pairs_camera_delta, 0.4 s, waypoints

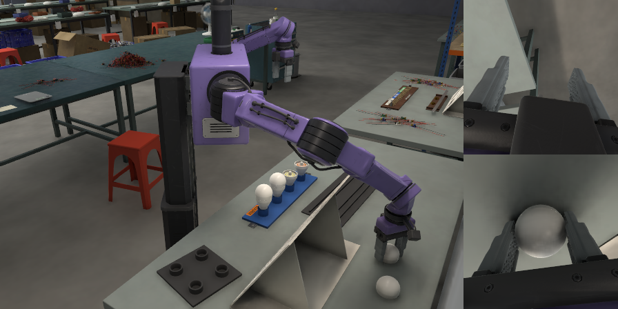R 455 287 1131, 1 90 44, -95 14 -28, 56. L 221 -343 1735, 1 90 43, -51 -37 78, 76. Base. Camera 770, -1 -90 -43

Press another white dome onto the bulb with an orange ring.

R: position x=+2 y=-25 z=-7 grip=-10 | L: position x=+0 y=+0 z=+0 | base forward=+0 left=+0 turn_left=+0.0
